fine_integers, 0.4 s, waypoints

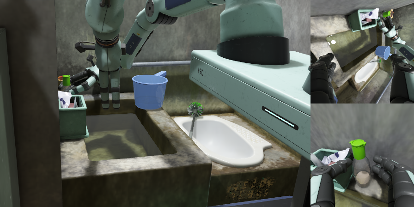R 462 -784 117, 86 31 -40, 28 -95 -14, 57, tips 0 -40 177, 15 39 178, -15 39 178. L 353 -426 260, -18 -65 -74, -14 -73 67, 152, tips 0 92 177, 15 -91 178, -15 -91 178. Camera 532 574 526, -29 -90 -32, -96 29 5
46157,-78352,11683,-24127,-2316,-15376,5712,0,-4046,17661,1517,3929,17799,-1517,3905,17787,35316,-42596,26016,24002,-2502,-1577,15230,0,9202,17657,1517,-9059,17802,-1517,-9059,17802

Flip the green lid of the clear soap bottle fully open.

46155,-78354,11684,-24127,-2317,-15376,5163,0,-3941,17674,1517,3137,17802,-1517,3830,17792,35312,-42597,26015,24003,-2504,-1576,15230,0,9205,17655,1517,-9063,17800,-1517,-9063,17800
